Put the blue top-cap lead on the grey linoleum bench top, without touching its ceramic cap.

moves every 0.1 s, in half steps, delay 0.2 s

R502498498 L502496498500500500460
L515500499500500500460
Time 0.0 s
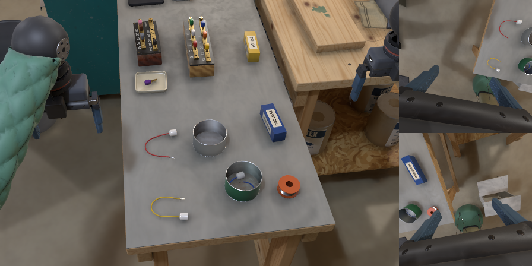C551 R609689436500600500599500514110e717686395 L441674393500600500599500514110e413672281

L532508503500500500460
L557518509500500500460
L579526512500500500460
L595532515500500500460
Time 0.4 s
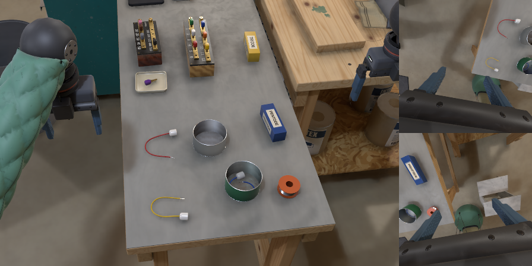C551 R609689436500600500599500514110e717686395 L445676393500600500599500515072e414673282

L599534516500500500471
R503496497 L601534516e514512554
L601536514e516510555
L601534514e519510560
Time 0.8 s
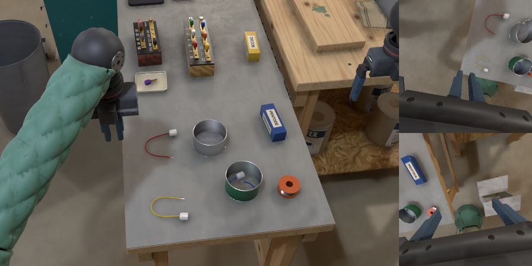C551 R609689436500600500599500514110e717686395 L464684397500600500599500514014e415675289

L601536514
L601534516
L599534516
L599534516e527502563
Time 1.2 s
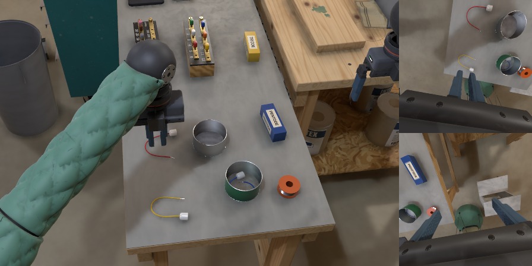C551 R609689436500600500599500514110e717686395 L486692401500600500599500514014e419677300

L601536516e529488564
L601534516
L599534514
L597534515
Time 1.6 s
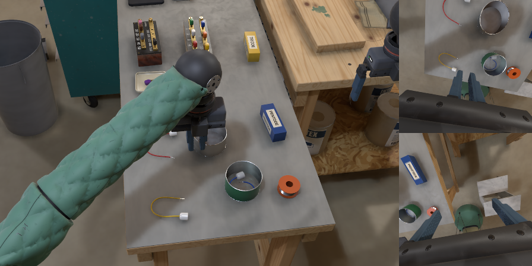C551 R609689436500600500599500514110e717686395 L506700405500600500599500514014e424677312

R500498498 L597534515
L583528512
L562520508502500500500e533510546
L538510504
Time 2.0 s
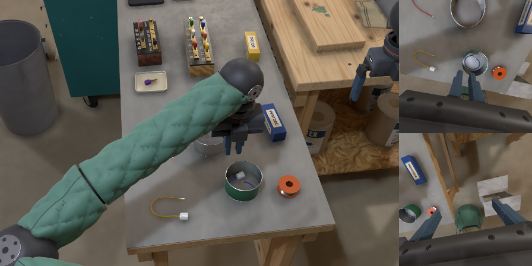C551 R609689436500600500599500514110e716686395 L527709408500600499599500514014e433680327

L518502500
hold
hold
hold
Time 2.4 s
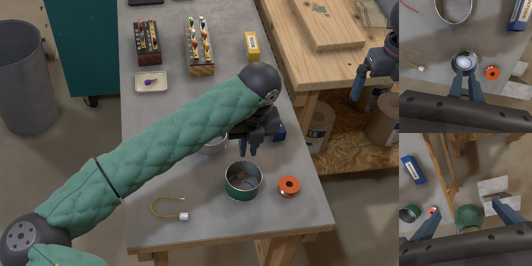C551 R609689436500600500599500514110e717685395 L533711409500600500599500514014e437681333

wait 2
L503494497
hold
L501494496
hold
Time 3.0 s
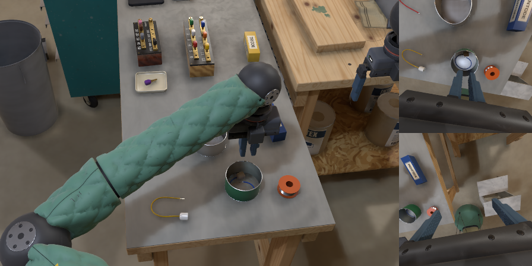C551 R609689436500600500599500514110e717685395 L533711409500600500599500514014e437681333

hold
L505508497500484500500
L509520498500464500500
L511538496500450500500
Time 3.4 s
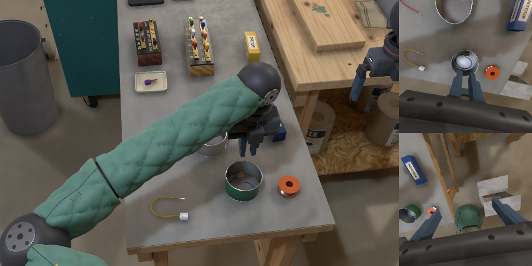C551 R609689436500600500599500514110e716685395 L533710409500600500599500514014e437681333

L513548495500442500500
L513554495500436500500
L513552495500436500500e508528508
L512540494500446500500e508522508
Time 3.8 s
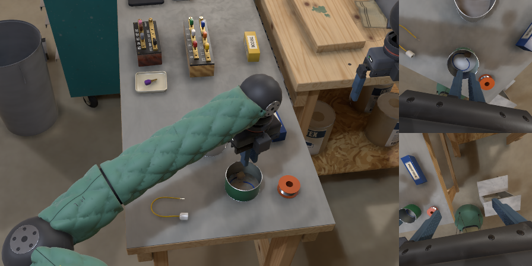C551 R609689436500600500599500514110e717685395 L535720409500600500586500552014e437684333

L509528496502456500500e508518508
L507512497502476500500e505512505
L503502497500492500500e503504505
L502496498e507506508
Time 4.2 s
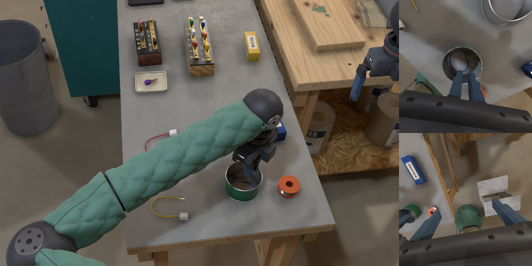C551 R609689436500600500599500514110e716686395 L537728408500600500561500579014e437689333

Le507508508
hold
L502500498
L502514498
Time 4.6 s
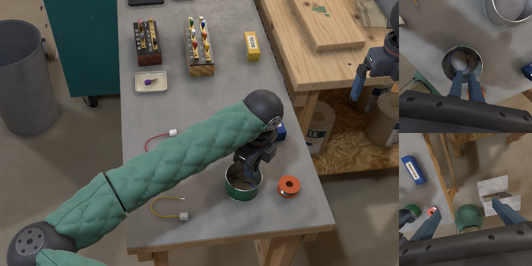C551 R609689436500600500599500514110e716686395 L537728408500600500560500580014e438689333

L502530498
L502542498
L502544498
L502536498
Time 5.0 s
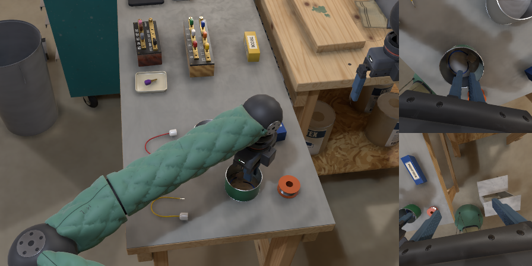C551 R609689436500600500599500514110e716686395 L537733408500600500560500580014e438691333

L504526501
L506518501
L504512501
L502508498
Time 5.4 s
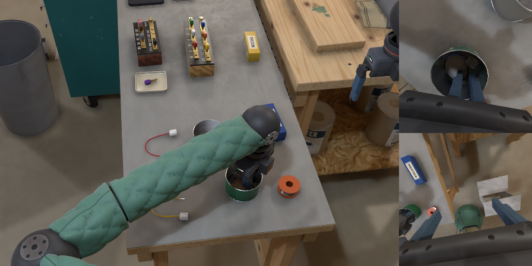C551 R609689436500600500599500514110e716686395 L538741409500600500560500580014e438695332

L502506498
L502504498
hold
hold
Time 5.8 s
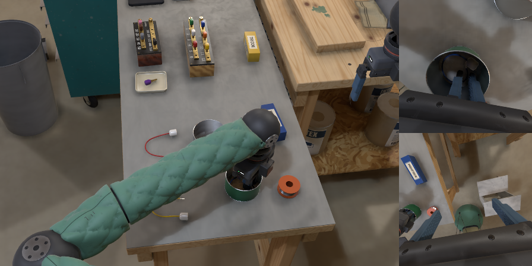C551 R609689436500600500599500514110e716686395 L538743409500600500560500580014e438696332

L502500498500500500486
hold
hold
hold
L500498498
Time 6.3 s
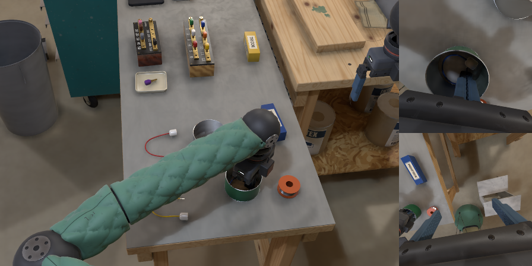C551 R609689436500600500599500514110e716686395 L538743409500600500560500580001e438696332

L500484498e503492507
L499466496
L497442495
L493426496
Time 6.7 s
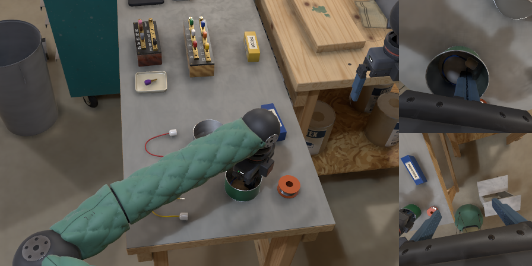C551 R609689436500600500599500514110e716686395 L538743409500600500560500580001e438695332

L483412504
L475408513
L472402516e501458506
L472402514e504456509
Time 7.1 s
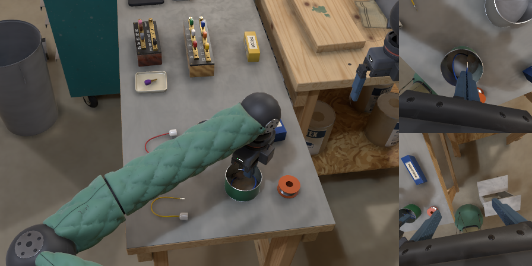C551 R609689436500600500599500514110e716686395 L535728409500600500560500580001e437689332

L479400510e504458509
L488402506e509462514
Re493502503 L495404503e510440512
L500412500e510430510
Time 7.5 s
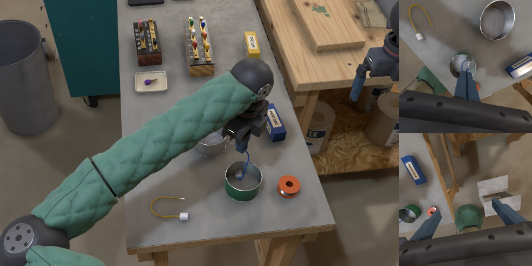C551 R609689436500600500599500514110e716686395 L530708412500600500560500580001e436679332

L502430498e507444506
L502450498e507450504
L502476498e505470503
Le507492508
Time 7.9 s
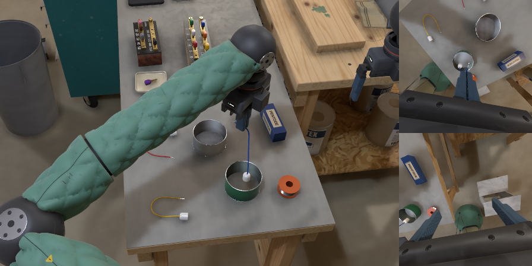C551 R609689436500600500599500514110e717685395 L529690413500600500560500580001e437666332

hold
hold
L503496497
hold
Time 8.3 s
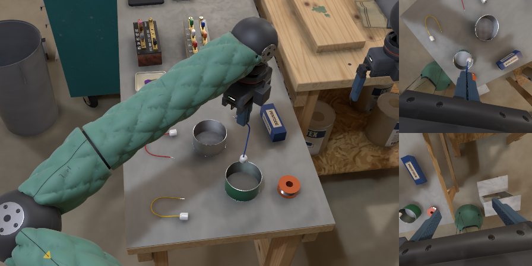C551 R609689436500600500599500514110e717685395 L529687413500600500560500580001e437661332

hold
L505496497
hold
hold
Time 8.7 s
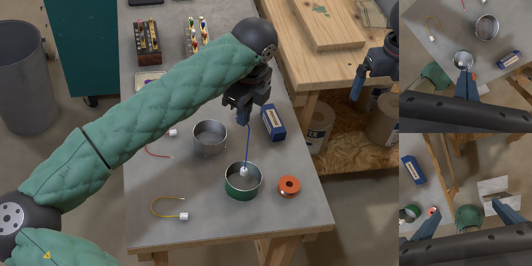C551 R609689436500600500599500514110e717685395 L529687413500600500560500580001e437661332

hold
hold
L502496498
L503496503
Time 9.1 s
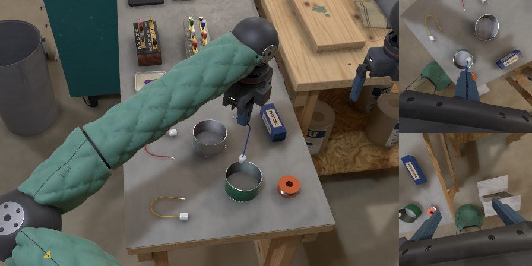C551 R609689436500600500599500514110e717685395 L529687413500600500560500580001e437661332

L509496516
L515496532
L524498550
L527498563
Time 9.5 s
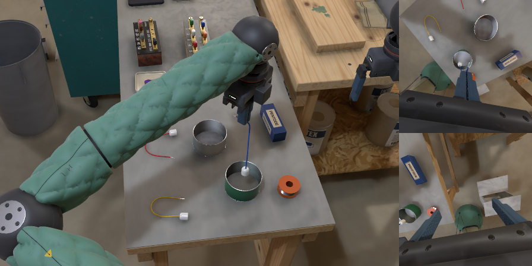C551 R609689436500600500599500514110e717685395 L529687414500600500560500580001e438661333

L529498570
L528496566
L523500554
L518506541e533502534
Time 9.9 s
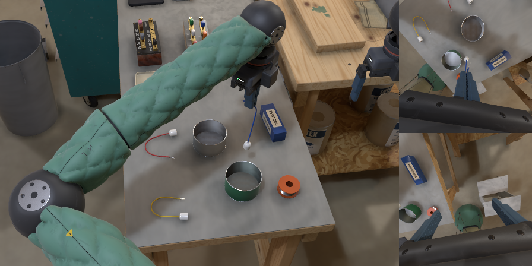C551 R609689436500600500599500514110e717685395 L534688428500600499560501580001e446661343

L511516523
L505522507
L502528500
L500530500
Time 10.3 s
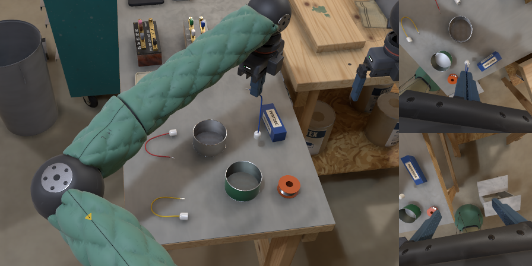C551 R609689436500600500599500514110e717685395 L538689437500600499560501580001e451661349

L500534498
L500540498
L502540498
L502540498
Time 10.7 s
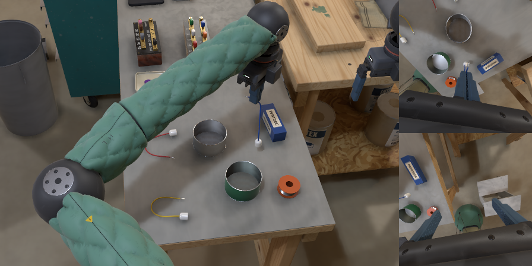C551 R610689436500600500599500514110e717685395 L538697437500600500560500580001e451665349

L499544506
L496550520e511526513
L490548545e523522524
L485544568e534524532
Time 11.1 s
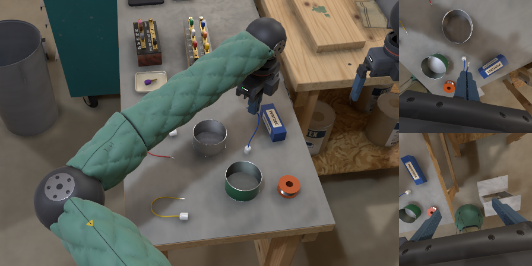C551 R609689436500600500599500514110e717685395 L538707438500600500560500580001e450670349

L484544582e546526543
L483544584e550528544
L485548577e548524541
L485560566
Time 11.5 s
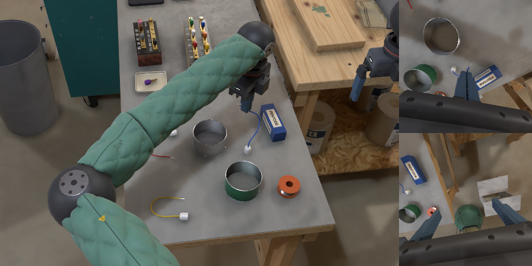C551 R609689436500600500599500514110e717686395 L535718451500600499560501580001e455673353

L486562561
L487564557
L489556549
L491546541
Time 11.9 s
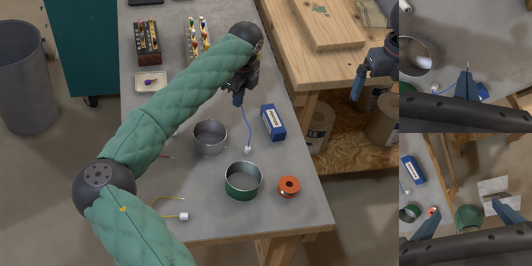C551 R610689436500600500599500514110e717685395 L531730467500600499560501580001e463679360

L493534533
L495524523
L497510512
hold
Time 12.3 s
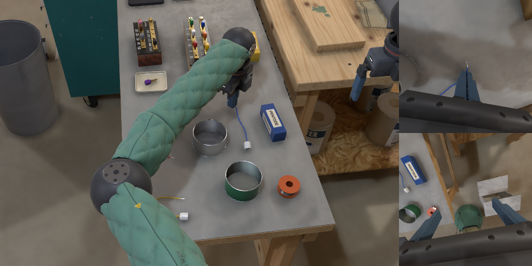C551 R610689436500600500599500514110e717685395 L529741477500600499560501580001e469684364

hold
hold
L500496500
Le518502510
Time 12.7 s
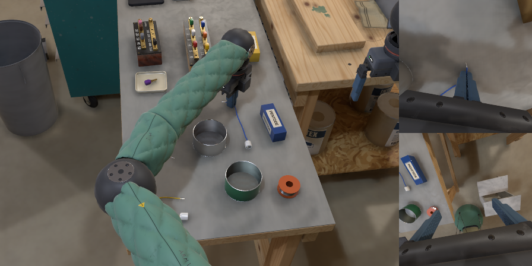C551 R610689436500600500599500514110e717685395 L529743478500600500560500580001e471685365

L500496498500500500523
hold
hold
hold
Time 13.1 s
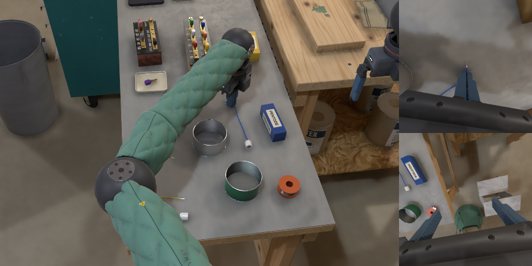C551 R610689436500600500599500514110e717685395 L529743479500600500560500580001e471684365

L500490498
L500474498
L500450498500500500540
L500424498500500500540
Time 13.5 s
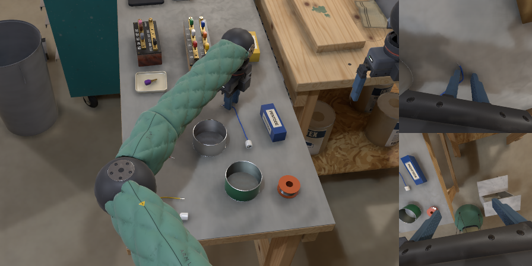C551 R610689436500600500599500514110e717685395 L529743479500600500560500580024e471684365

Re493506503 L501408496500500500540e518464512
L503400497500500500540e520456513
L500406498500500500525
L502426498
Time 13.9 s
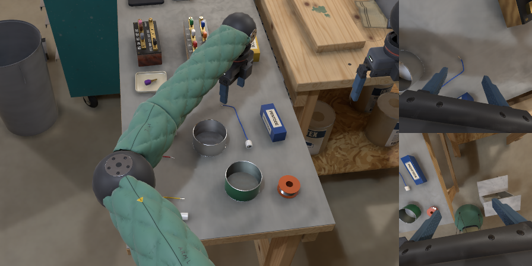C551 R610689436500600500599500514110e717685395 L529731479500600500560500580075e470677365

L500456498
L500478498
hold
hold
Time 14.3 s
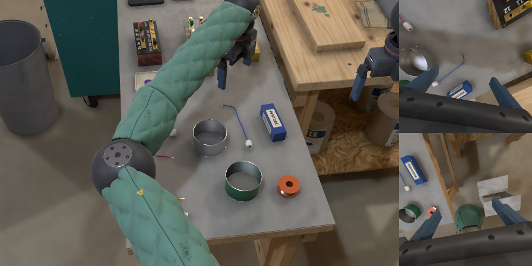C551 R610689436500600500599500514110e717685395 L529713479500600500560500580110e471670365

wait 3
L498498500
hold
L498498498
hold
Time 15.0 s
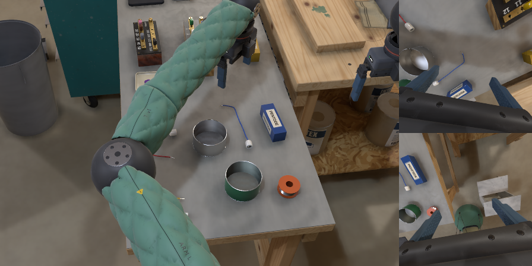C551 R610689436500600500599500514110e717685395 L529713479500600500560500580110e471670366

hold
hold
hold
hold
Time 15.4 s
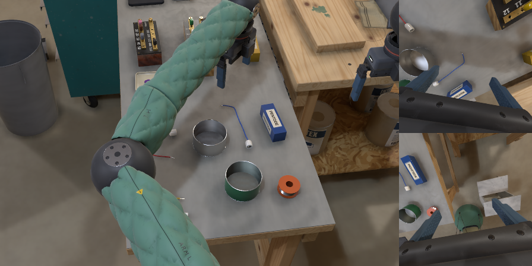C551 R610689436500600500599500514110e717685395 L528713479500600500560500580110e471670365

hold
hold
hold
hold
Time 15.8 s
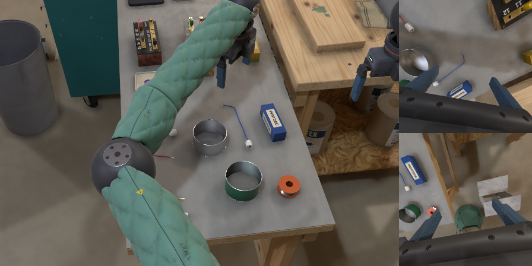C551 R610689436500600500599500514110e717685395 L528713479500600500560500580110e471670365

done
